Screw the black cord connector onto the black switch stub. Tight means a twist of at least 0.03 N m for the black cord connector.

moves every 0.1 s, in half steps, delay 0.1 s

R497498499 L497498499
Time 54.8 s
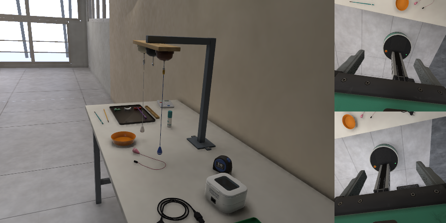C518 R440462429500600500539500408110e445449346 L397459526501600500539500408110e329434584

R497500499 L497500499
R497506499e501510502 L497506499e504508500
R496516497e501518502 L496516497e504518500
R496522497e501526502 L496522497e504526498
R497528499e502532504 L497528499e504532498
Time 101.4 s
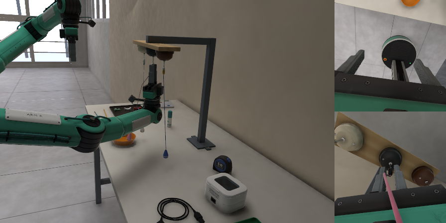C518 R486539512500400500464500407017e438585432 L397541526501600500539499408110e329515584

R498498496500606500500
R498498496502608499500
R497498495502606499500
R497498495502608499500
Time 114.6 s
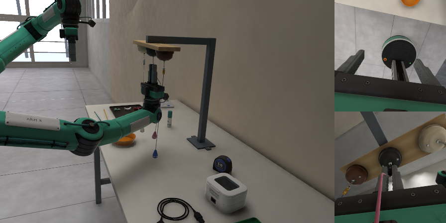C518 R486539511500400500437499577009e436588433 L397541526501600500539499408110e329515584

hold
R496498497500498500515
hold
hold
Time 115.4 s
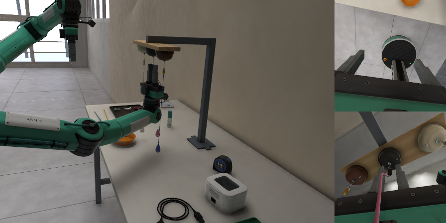C518 R486539512501400500436499577024e436589433 L397541527501600500539499408110e329515584

hold
hold
R499498494
hold
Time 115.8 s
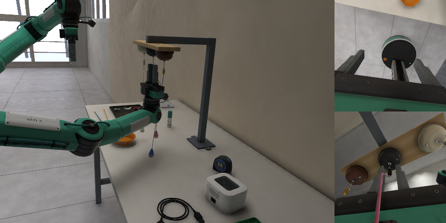C518 R486539512501400500436499577024e436589433 L397541527501600500539499408110e329515584

hold
hold
R494500492497502504503
R489504487493502508506e509536464
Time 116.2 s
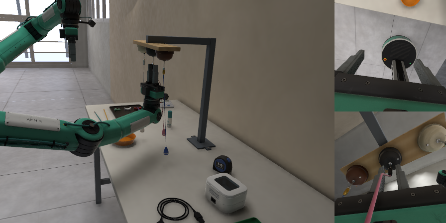C518 R486539511501400500436499577026e436589432 L397541527501600500539499408110e329515584

R481510480489504514500
R473512478486504521503
R466512477484504521500
R463512476485504519504
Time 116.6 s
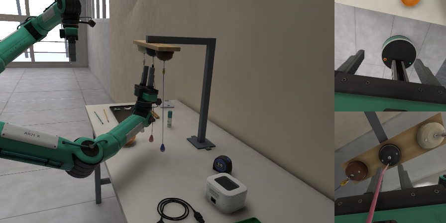C518 R482541508513401509438499579033e438600419 L397541526501600500539499408110e329515584

R463510476486504516500
R466508477488502515503
R464508478488502515500
R464506478489504514503
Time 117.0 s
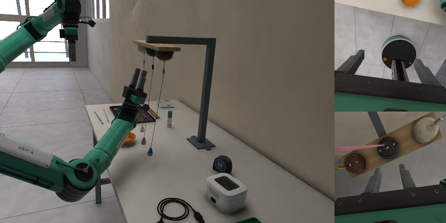C518 R474544504526405519440499580040e437611405 L397541527501600500539499408110e329515584

R463506476489504514500
R462506477489502514504
R462504477491502513500
R462504479490502512503
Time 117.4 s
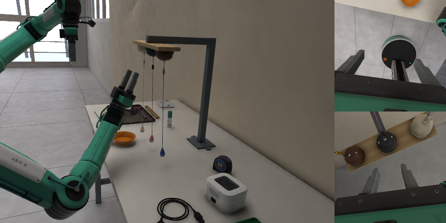C518 R466545499537411526442499582047e432620397 L397541526501600500539499408110e329515584

R468504480492502511500
R476502483495502507500
R486500489
hold
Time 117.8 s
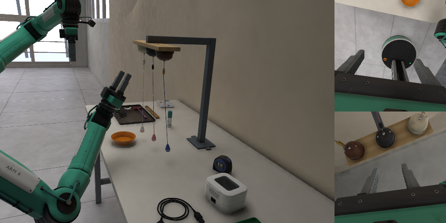C518 R460546496543415530443500582050e427626393 L397541526501600500539499408110e329515584

R499498498
hold
hold
hold
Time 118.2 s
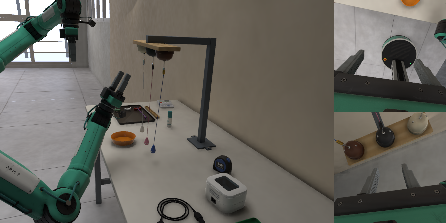C518 R460547496543415530443500582050e427626393 L397541527501600500539499408110e329515584

hold
R499498498
hold
hold
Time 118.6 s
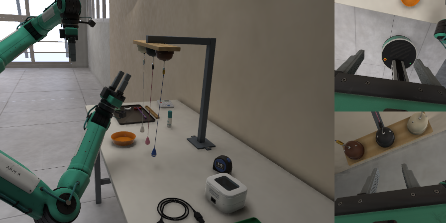C518 R460546496543415530443500582050e427626393 L397541526501600500539499408110e329515584

hold
hold
hold
hold
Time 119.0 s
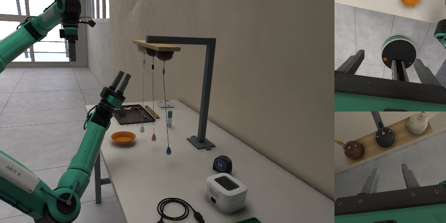C518 R460546496543415530443500582050e427626393 L397541527501600500539499408110e329515584

hold
hold
hold
hold
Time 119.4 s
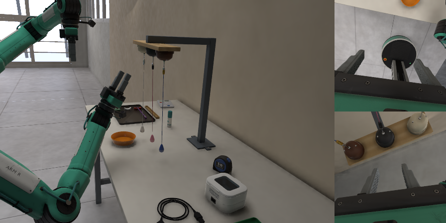C518 R460546496543415530443500582050e427626393 L397541527501600500539499408110e329515584

hold
hold
hold
hold
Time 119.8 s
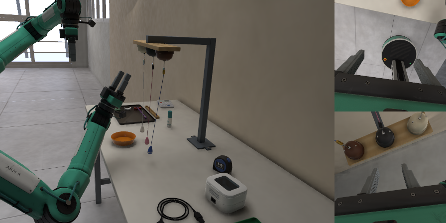C518 R460546496543415530443500582050e427626393 L397541527501600500539499408110e329515584

hold
hold
hold
hold
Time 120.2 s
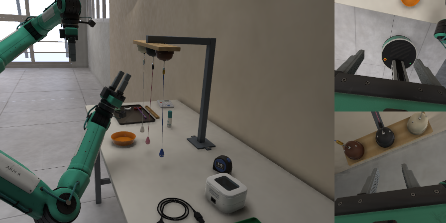C518 R460546496543415530443500582050e427626393 L397541527501600500539499408110e329515584

hold
hold
hold
hold
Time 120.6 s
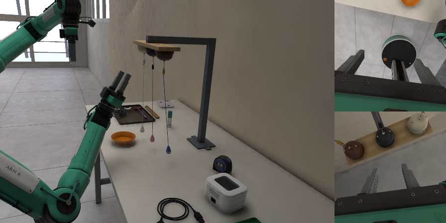C518 R460546496543415530443500582050e427626393 L397541527501600500539499408110e329515584

hold
hold
hold
hold
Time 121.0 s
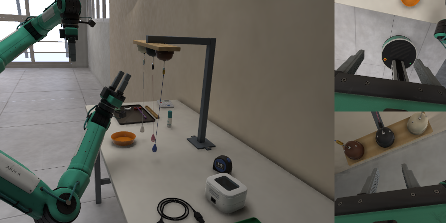C518 R460546496543415530443500582050e427626393 L397541527501600500539499408110e329515584

hold
hold
hold
hold
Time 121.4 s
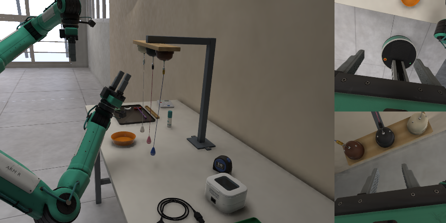C518 R460546496543415530443500582050e427626393 L397541527501600500539499408110e329515584

hold
hold
hold
hold
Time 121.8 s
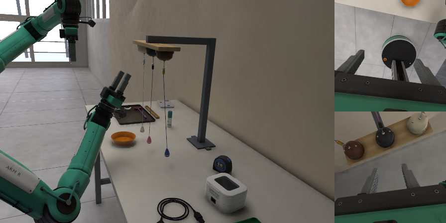C518 R460546496543415530443500582050e427626393 L397541527501600500539499408110e329515584

hold
hold
hold
hold
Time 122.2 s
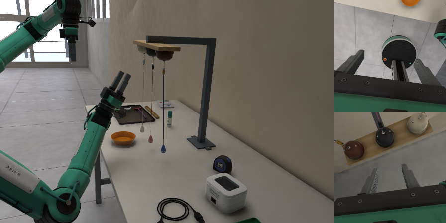C518 R460546496543415530443500582050e427626393 L397541527501600500539499408110e329515584

hold
hold
hold
hold
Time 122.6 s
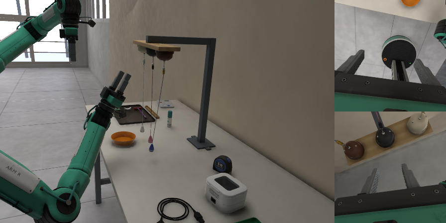C518 R460546496543415530443500582050e427626393 L397541527501600500539499408110e329515584

hold
hold
hold
hold
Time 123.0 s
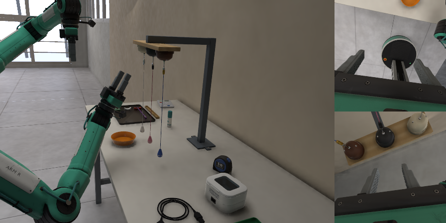C518 R460546496543415530443500582050e427626393 L397541527501600500539499408110e329515584

hold
hold
R499498498500502500496
R505496506502508495500
